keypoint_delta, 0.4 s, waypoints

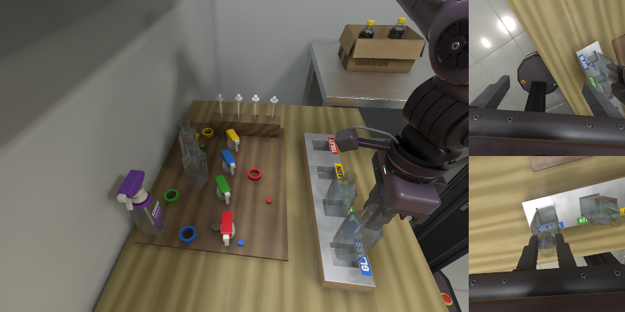R 229 354 211, 0 100 0, 26 0 97, 25. L 364 175 53, 0 100 0, -74 0 67, 110. Base. Camera 562, -1 70 71, 100 2 0

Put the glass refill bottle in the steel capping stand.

R503514501502500507499500492 L499501499499499500499499500 B500500500
